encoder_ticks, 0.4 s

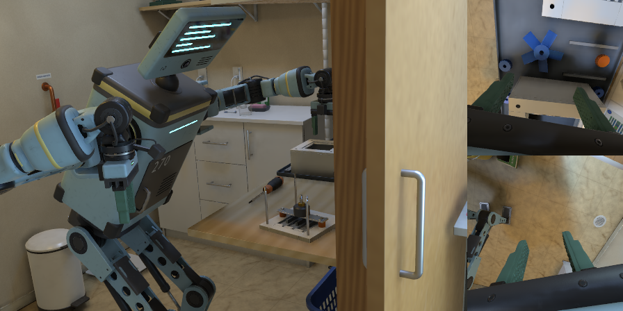R joints 126 104 -70 129 105 -109 5, 290 -473 172, 0 0 -100, 39 -92 0, 50. L joints 123 77 -83 88 -90 100 -96, 477 545 114, -1 0 -100, 96 -28 -1, 88. Torso joints 354. Base. Camera 913 -1280 542, -40 88 -26, 92 40 -7
3476,3226,1247,3517,3243,805,2105,50,3451,2927,1100,3045,1028,3183,961,88,354,0,0,2048

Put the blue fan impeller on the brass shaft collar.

3477,3226,1248,3517,3244,804,2105,50,3397,2936,1053,2996,1017,3081,901,88,354,0,0,2048
